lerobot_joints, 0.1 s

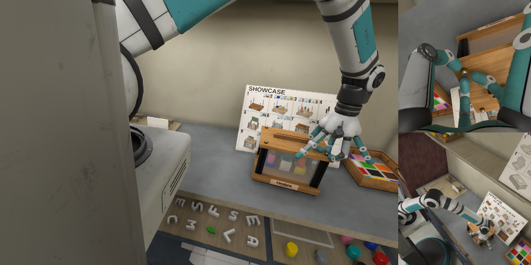R joints 50 48 80 0 52 -63, 465 -486 164, 0 0 -100, 98 21 0, 24, tips 0 -20 132, 112 -37 130, 12 15 132, -11 16 132, -110 -36 132. Torso joints 824. Base. Camera -133 -192 486, 86 20 -46, 25 -97 6
{"j1.pos": 50.2, "j2.pos": 48.5, "j3.pos": 79.8, "j4.pos": 0.1, "j5.pos": 51.7, "j6.pos": -62.5, "grip.pos": 15, "thumb_x.pos": 0.0, "thumb_y.pos": -20.1, "thumb_z.pos": 132.2, "index_x.pos": 111.8, "index_y.pos": -36.8, "index_z.pos": 130.0, "middle_x.pos": 11.9, "middle_y.pos": 15.4, "middle_z.pos": 132.3, "ring_x.pos": -11.3, "ring_y.pos": 16.3, "ring_z.pos": 132.2, "little_x.pos": -110.3, "little_y.pos": -35.8, "little_z.pos": 131.6, "t1.pos": 824.0, "forward.pos": 0.0, "left.pos": 0.0, "turn_left.pos": 0.0}

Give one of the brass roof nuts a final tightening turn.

{"j1.pos": 50.1, "j2.pos": 47.4, "j3.pos": 79.4, "j4.pos": 0.1, "j5.pos": 53.2, "j6.pos": -63.9, "grip.pos": 19, "thumb_x.pos": 0.0, "thumb_y.pos": -22.7, "thumb_z.pos": 132.2, "index_x.pos": 112.2, "index_y.pos": -36.9, "index_z.pos": 129.7, "middle_x.pos": 13.8, "middle_y.pos": 19.1, "middle_z.pos": 132.2, "ring_x.pos": -13.9, "ring_y.pos": 19.0, "ring_z.pos": 132.2, "little_x.pos": -113.0, "little_y.pos": -36.6, "little_z.pos": 128.9, "t1.pos": 824.1, "forward.pos": 0.0, "left.pos": 0.0, "turn_left.pos": 0.0}
